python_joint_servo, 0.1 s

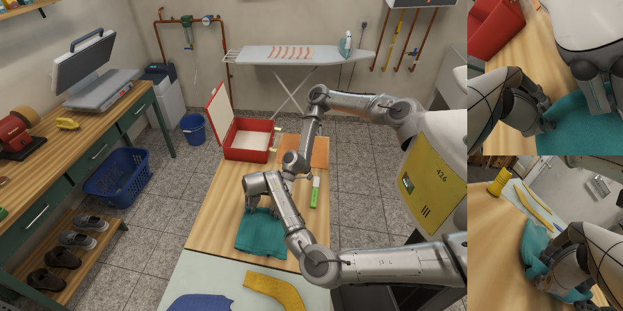R joints 46 67 -87 119 -4 -9 55, 513 -132 23, 25 25 -93, 33 89 33, 14, tips 15 32 135, 25 64 136, 7 61 136, -11 56 132. L joints 64 6 -63 76 60 -71 -20, 622 -165 22, 15 24 -96, 2 97 25, 10, tips 16 -35 136, 25 -61 136, 7 -60 137, -11 -58 132. Torso joints 711. Base. Camera 592 481 934, 9 -73 -67, -99 -3 -10
right.servo_j([0.807, 1.178, -1.526, 2.077, -0.074, -0.155, 0.958])
right.gripper.move(0.014)
right.move_thumb(0.015, 0.032, 0.135)
right.move_index(0.025, 0.064, 0.136)
right.move_middle(0.007, 0.061, 0.136)
right.move_ring(-0.011, 0.056, 0.132)
left.servo_j([1.117, 0.110, -1.099, 1.321, 1.039, -1.235, -0.356])
left.gripper.move(0.010)
left.move_thumb(0.016, -0.035, 0.136)
left.move_index(0.025, -0.061, 0.136)
left.move_middle(0.007, -0.060, 0.137)
left.move_ring(-0.011, -0.058, 0.132)
torso.move(0.711)
base.move(0.000, 0.000, 0.000)

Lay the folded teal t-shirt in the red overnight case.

right.servo_j([0.805, 1.170, -1.525, 2.071, -0.074, -0.156, 0.958])
right.gripper.move(0.000)
right.move_thumb(0.016, 0.040, 0.135)
right.move_index(0.025, 0.057, 0.136)
right.move_middle(0.007, 0.054, 0.135)
right.move_ring(-0.011, 0.052, 0.131)
left.servo_j([1.115, 0.112, -1.099, 1.318, 1.040, -1.233, -0.361])
left.gripper.move(0.000)
left.move_thumb(0.017, -0.039, 0.134)
left.move_index(0.025, -0.053, 0.135)
left.move_middle(0.007, -0.052, 0.136)
left.move_ring(-0.011, -0.052, 0.131)
base.move(0.000, 0.000, 0.001)
